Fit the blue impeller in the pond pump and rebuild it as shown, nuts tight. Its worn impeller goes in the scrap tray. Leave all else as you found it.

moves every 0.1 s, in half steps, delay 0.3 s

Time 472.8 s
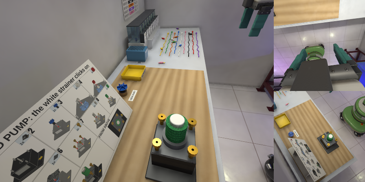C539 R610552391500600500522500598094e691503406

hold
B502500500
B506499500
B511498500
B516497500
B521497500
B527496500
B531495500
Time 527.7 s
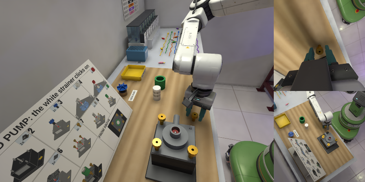C539 R553616341500600500581500441039e574531417

R489414473500570500500e492508493
R481412453500590500500
R473420433500596500500
R464432417502598501500
R460444409502598501500
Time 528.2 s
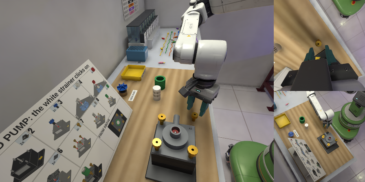C539 R551601337500600500556500417039e571531415

R460454405500598500500e405510409
R458462402500598500500e406482407
R456472397500598500500e409462404
R457482400500596500500e426476403
R465498415500582500500
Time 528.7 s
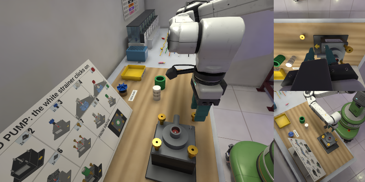C539 R542585315500600500471500404039e548534394

R474512437499564502500
R485520465499538502500
R496518488
R500510500
hold
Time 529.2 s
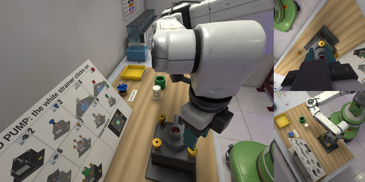C539 R533584294500600500415501447039e536534375

R500500500
hold
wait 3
R500514500
R502528501
R502534501
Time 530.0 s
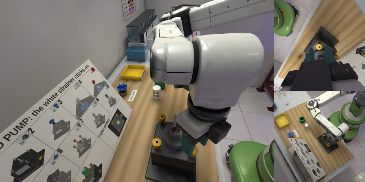C539 R532586293500600500414500449039e536535375

R500532500
R500520500
hold
hold
R500500500500500500472
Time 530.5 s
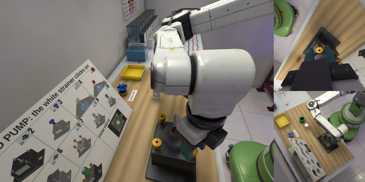C539 R532593293500600500414500449039e538538376

hold
hold
hold
hold
hold
hold
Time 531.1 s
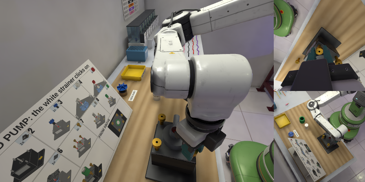C539 R532593294500600500414500449026e538538376

hold
R500498500500454500500
R500498500500408500500
R500498500500388500500
R500498500500386500500
R500498500500384500500
R500498500500384500500e492474499
